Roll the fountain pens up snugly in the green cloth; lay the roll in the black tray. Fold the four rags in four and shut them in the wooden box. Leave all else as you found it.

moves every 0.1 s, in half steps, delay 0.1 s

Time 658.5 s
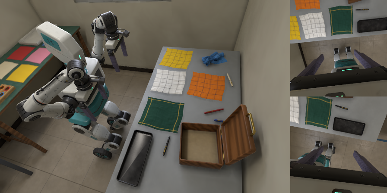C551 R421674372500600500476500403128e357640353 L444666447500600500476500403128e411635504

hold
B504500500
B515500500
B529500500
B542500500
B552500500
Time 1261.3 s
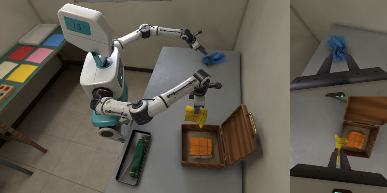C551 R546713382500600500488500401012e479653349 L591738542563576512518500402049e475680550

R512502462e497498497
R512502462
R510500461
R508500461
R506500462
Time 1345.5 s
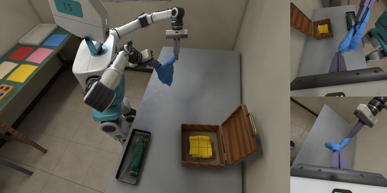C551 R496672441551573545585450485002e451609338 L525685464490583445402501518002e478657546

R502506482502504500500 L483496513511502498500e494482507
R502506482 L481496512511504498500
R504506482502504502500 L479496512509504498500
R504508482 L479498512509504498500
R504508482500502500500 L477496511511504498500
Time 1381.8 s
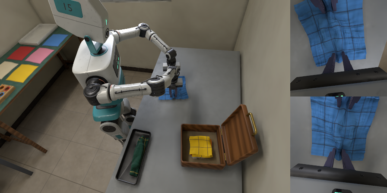C551 R519766455500600500600500496026e494664393 L520766497500600500400500507026e472678551

hold
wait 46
R502502500500500500494 L500504502500500500494
hold
hold
hold
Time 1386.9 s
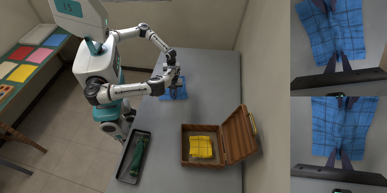C551 R519766455500600500600500496021e494664393 L520766497500600500400500507015e472678551

hold
hold
R500502500500500500495 L500504500500498500495
hold
hold
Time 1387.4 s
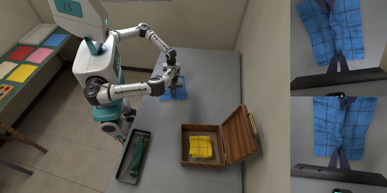C551 R519766455500600500600500496010e494664393 L520766497500600500400500506010e472678551

R500502500500500500497 L498504502500500502497
hold
L500504500500500500500
R500502500500500500495 L500504500500500500495
hold
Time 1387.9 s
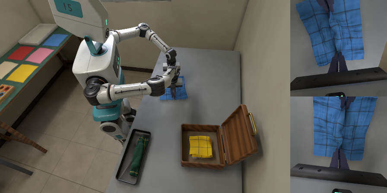C551 R519766455500600500600500496002e494664393 L520766497500600500400500506002e472678551

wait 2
R500498500500498500500 L500500502500496500500
R500494500 L500496502500492500500
R500490500 L500490500
R498486500 L500484500
R498482500 L500482500
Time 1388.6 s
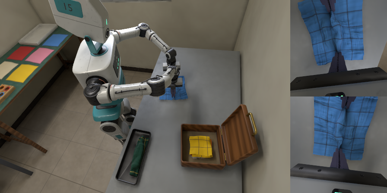C551 R519765455500600500600500497002e494664392 L520765497500600500400500502002e472678551

R498482502 L498482502e502484502
R496480501500502500500 L498480502500502500500
R496478501 L498480502
R496476501500502500500 L498478502500502500500
R494476501 L498474502
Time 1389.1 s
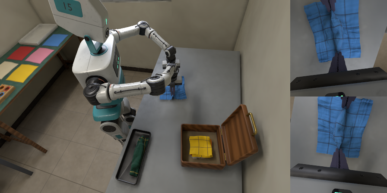C551 R518760455501600500600499496002e495660391 L519760497500600500400500503002e471674553

R494474501500502500500 L498474502500502502500
R494474501500504500500 L496474501500504502500
R491474502 L496472501
R487474501500502502500 L494472501500502500500
R486470499500504502500e497474493 L492472498500504500500
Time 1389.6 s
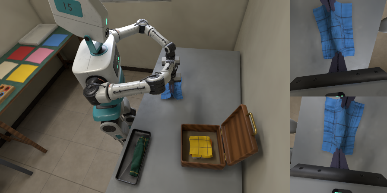C551 R516753455501600500600499494002e494656389 L518752498500600500400500506002e471671554

R485468495 L489470494
R480468490500504502500 L486468491502504502500
R474468486 L481468486501504504500
R471468482500504502500 L478468479499504504500
R470468477500504502500 L474468476500504502500
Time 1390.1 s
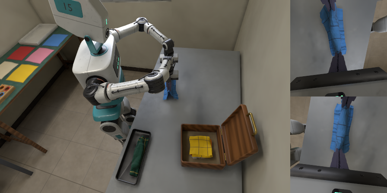C551 R511744453500600500600500491002e494649385 L515744496499600500400499509002e471668555

R467470475501504504500 L470470475502504502500e508482491
R465474474501504504500 L471472473501504504500e511480488
R465478474499506504500 L471476471501504504500
R465480472499506504500 L471482473501504504500
R465484474e490480469 L471484473499506504500
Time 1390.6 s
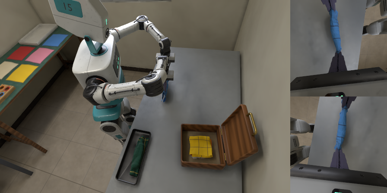C551 R502736446497600500599503486002e492643376 L507736488497600501401497513002e473664553

R465488474501504504500e490482471 L471488471
R466492476 L471492473500504502500
R464494476500504502500 L473494474500506502500
R463494474500506502500 L471494473500506502500
R463494472499506504500 L469494473502506502500
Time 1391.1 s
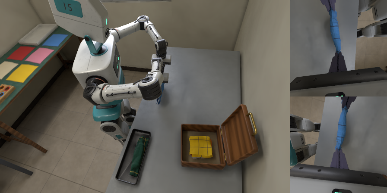C551 R492733439495600501598505483002e490638368 L500733481495600501402495517002e475663550

R463496472499506504500 L469494471502506502500
R463496472500506502500 L470496469500506502500
R463496474500504502500 L469496471500504502500
R461496473500504502500e487490475 L469496471499504504500
R461498473499504504500e487490475 L467498471501504504500
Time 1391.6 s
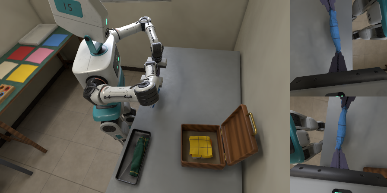C551 R482731431493600502597507478002e487637360 L491731473493600502403493522002e478663545

R463498474501504504500e485494472 L467500473502504502500
R465498474 L469500475
R467500475501502504500 L469500475499502504500
R468510477501502506500 L467508475501502506500
R472522480501500506500 L472520478503500507500
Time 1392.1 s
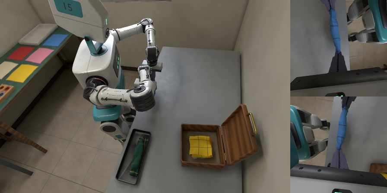C551 R472731424491600503596510475002e483635352 L483731465491600502404491525002e482664538

R489528485501500506500 L489528485502500509500
R508530490502500509500 L510532492500500508500
R524532493502500509500 L524532493500500508500
R532532493503500507500 L530532492503500507500
R535528489503500507500 L535528491503500507500
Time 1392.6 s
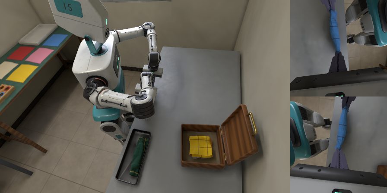C551 R471738420484599504595517475002e482642348 L482738461483599504405483525002e483668533

R535524489501500506500 L535524489501500506500
R535522491501500506500e503516497 L537522489501500506500
R537522491503500507500e502514498 L537522491501500504500
R537522489 L535522491501500504500
R535524489501502504500 L535522489501500504500
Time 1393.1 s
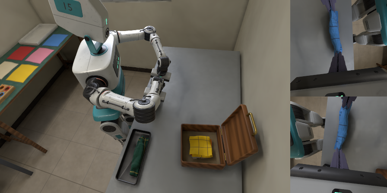C551 R481745417477597506594524476002e483648347 L491745459477597506406476524002e485672526

R535524491501500506500 L537522491503500505500
R535522491501500506500 L535524491503500505500
R533522491501500504500 L533524491501500504500
R530520492502500502500 L531522490499500504500
R530520492502500502500 L528520492501500504500
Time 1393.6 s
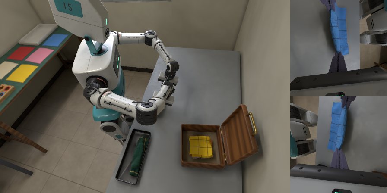C551 R490752415472596507592529476002e484654348 L501752456471596508408470524002e486676517

R528520494501500504500 L526518493501500504500
R526518493501500504500 L524518493
R524518493502500502500 L524518493502500502500
R520516494502500502500 L524516495502500502500
R518516494502500502500 L520516494502500502500
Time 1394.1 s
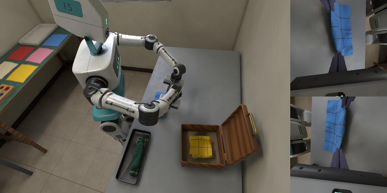C551 R498757413468594508591533476002e486659350 L508757454467594508409466524002e486679508

R519514496502500502500 L518516494
R517514495e507506514 L517514495500500502500
R515512495500500502500 L515512497500500502500
R513510497500500502500 L513510497
R511510498 L511508496
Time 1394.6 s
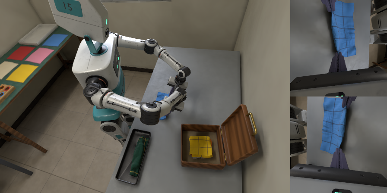C551 R503761411466594509591535477002e487661352 L513761453465593508410464523002e486680500

R509508498 L511508498502500502500
R509506498502500502500 L509508498
R507506497 L505506497
hold
L502500500
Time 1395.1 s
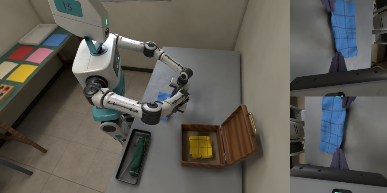C551 R505763411464593509590537477002e488664354 L516763452464593509410463523002e485681493

R500500500
L500500500
R500500500500500500510 L500500500500500500510
L500500500
hold
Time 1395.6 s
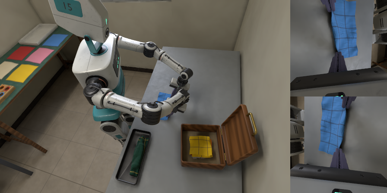C551 R505763411465593509590537477004e488664354 L516763452464593509410463523002e485681493

hold
hold
hold
R500498500500500500508 L500500500500500500508
L498498500
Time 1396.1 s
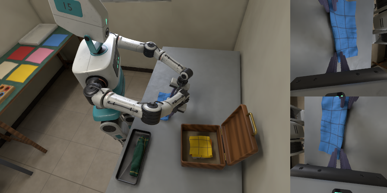C551 R505763411465593509590537477020e488664354 L516763452464593509410463523020e485681493

R498498502500500500508 L496498501500500500508
R493496503 L495496503
R493494503 L495494503
R496492501 L496490501
R498488500 L498488500
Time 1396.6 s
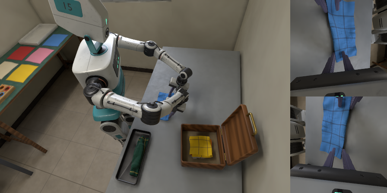C551 R504762411465593509590537477028e487663353 L515762453464593509410463523028e485681495

R504476499 L504478499
R511468498500502500503 L509470498
R509472498498502498500 L508474500500500498500
R504478499497500493508 L505482505499500496503e508484520
R503476503496498489500 L504480509497500493500e512480531
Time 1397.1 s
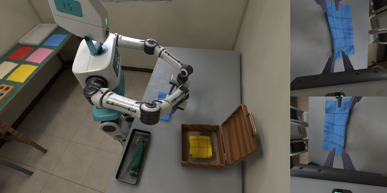C551 R505755411466594509591535476029e487660352 L516756452465593509410464523028e486678496

R503472505496500489504 L506474511498500491506
R505474505496506489500e497468497 L505470513498500491500
R507480508496510489500 L507468516496500489505
R504486509495516493500 L508468518492500490500
R504492509495524495504 L508466518488500491506
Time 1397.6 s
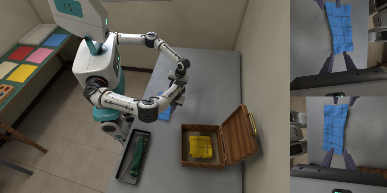C551 R507749412477597507592524470040e486653350 L518748456474596506407474524039e488672508

R504492511497528497500 L508468518485500495500
R502492511496528499500 L508468518484500497507
R502492511496526499500 L506470518484500499500
R501494513497526497504 L505470517482500498506
R499494512497526497500 L504470519482498496500
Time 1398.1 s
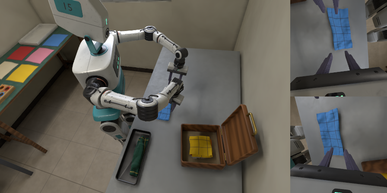C551 R507747415481598508582520447049e486650351 L520739461479597492406482527059e486669523

R499494512495526497500 L504470519484498497507
R499496512495528497500e502486509 L505470517484500499500
R499496512496528499504e503484513 L505472517482500498506
R499496512496526499500 L506472520482500496500
R499496514497526497500 L504472519484500497507e481494543
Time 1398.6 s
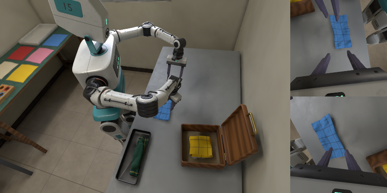C551 R507746419486599508566516426052e486647353 L521731466483596476405490529071e482669537

R497496514497526497500 L502472519484500499500e481492539
R496496511497526497504 L504474519482500498506
R497496514497526497500 L504476521482500498500
R497496514497528497500 L502476521482500496507
R495498513496528499500 L502474519482500496500
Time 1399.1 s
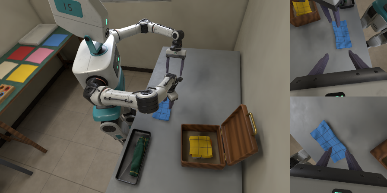C551 R506745422491599508545511412056e487644355 L522724472486591461405498530092e476668547

R495498513496526499504 L502476521484500499506
R495498515497526497500 L502478521484500499500
R495498515497526497500 L504480521482500496507
R493498515497526497500e505482526 L502482521482498496500
R493498515495528497504 L502482521482498496506
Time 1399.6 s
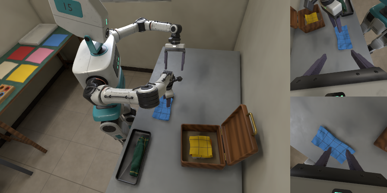C551 R505744426494600506521507403060e488641359 L522717478489584446405506529105e470670556

R493498515496528499500 L501484523484500497500
R493500515496526499500 L501486523484500499507
R493500515497526497500 L501486523482500498500
R490500516497526497504 L499488522482500496505
R490498516497524497500 L500490520484500497500
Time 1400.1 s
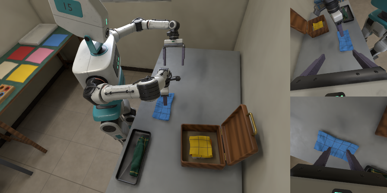C551 R503744430498600503496503400069e489637366 L523713484492574433405514527123e463673563

R493500515496522499500 L500492518486500497504
R496500511498520500500 L501494516488500498500
R496500509498516498500 L499498514490500498500
R496500507498510498500 L500498510492500498500
R497500505498508500500 L500498508494500501500
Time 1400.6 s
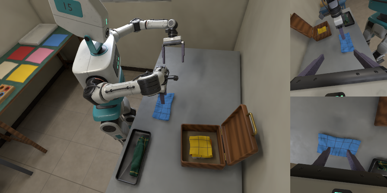C551 R501744434500600500477500403068e489635371 L522712489494566425405520525127e457675567

hold
hold
hold
hold
R498516500
R498536502500502500500e507514514
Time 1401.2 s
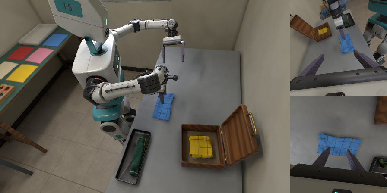C551 R501744434500600500475500403068e489635373 L522711489494564424405520525127e457676567

R498548502500506500500e511530515
R498552502500506500500e514550503
R496550501500504500500e511546496
R498542500500504500500e508540500
R500534502e506536493
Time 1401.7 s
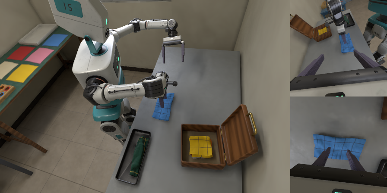C551 R500757434500600499471499404068e492644374 L522711489494565424405520525127e457676567

R500528500e504536491
R500526500e503522497
R500524500
R500518500
R500512500
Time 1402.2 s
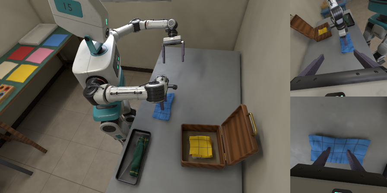C551 R500765435500600499470499405068e494653374 L522711489494565424405520525127e457676567

R500510500
hold
R500502500
hold
R500502500500500500492
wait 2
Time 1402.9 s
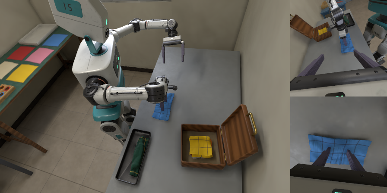C551 R500766435500600500470500405068e494654375 L522711489494565424405520525127e457676567

hold
hold
hold
R500502500500500500490
hold
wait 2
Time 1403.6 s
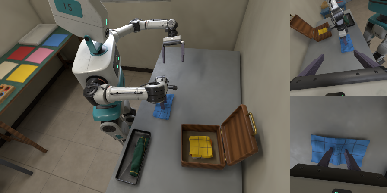C551 R500766435500600500470500405050e494654375 L522711489494565424405520525127e457676567

R500502498500500500491
hold
hold
hold
R500502498500500500490
